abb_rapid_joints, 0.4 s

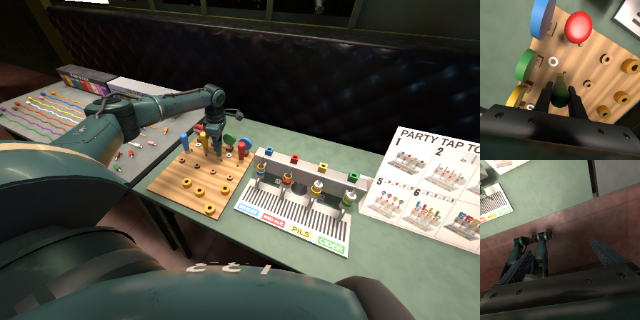R joints 9 111 12 121 -61 97 -147, 309 -368 384, 0 0 -100, 0 -100 0, 110. L joints 69 49 -78 60 80 -80 -60, 547 420 88, 0 0 -100, -94 -35 0, 29. Torso joints 436. Base. Head 32 45. Camera 99 43 586, 60 37 -71, 52 -85 0
T_ROB_R: MoveAbsJ [8.8,110.9,12.4,121.1,-61.0,96.7,-146.6], vmax, fine, tool0;
T_ROB_R: g_MoveTo 110.0;
T_ROB_L: MoveAbsJ [68.5,49.1,-77.9,59.6,80.0,-79.5,-59.8], vmax, fine, tool0;
T_ROB_L: g_MoveTo 28.6;
Set_torso [436.0];
Set_base [0.0,0.0,0.0];
Set_head [31.6,45.0];

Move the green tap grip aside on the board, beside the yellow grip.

T_ROB_L: MoveAbsJ [70.7,49.7,-77.2,59.6,80.2,-82.2,-69.8], vmax, fine, tool0;
T_ROB_L: g_MoveTo 0.0;
Set_head [31.5,45.0];
